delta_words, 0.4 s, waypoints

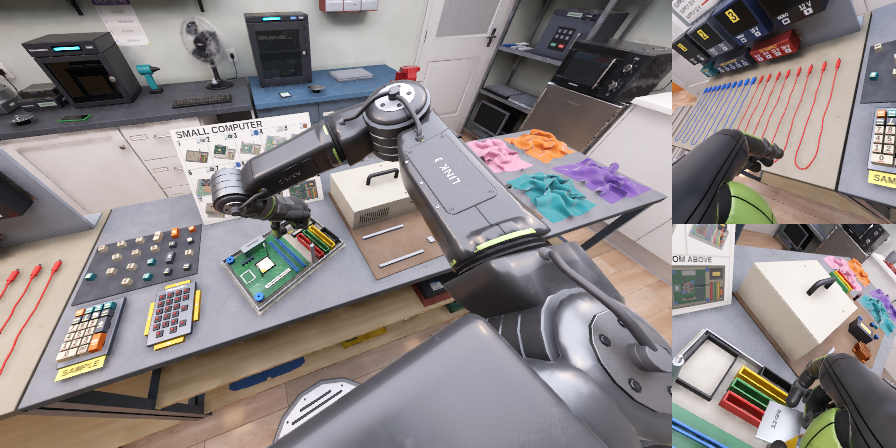R -111 449 383, 0 100 -1, 74 0 67, 20, tips 16 22 107, 17 70 108, 6 45 64, -10 42 58, -22 42 52. L -567 352 -11, 0 100 0, 89 -1 -46, 96, tips 15 12 123, 21 -106 124, 4 -106 125, -13 -107 122, -28 -104 102. Base. Head -28 48. Camera 571, 0 74 67, 100 0 0

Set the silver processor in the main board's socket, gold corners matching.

R left 78 down 21 near 37 ccw 2 close 15t500504498i500494498m500500500r500500499l500500500 L right 0 B500500500
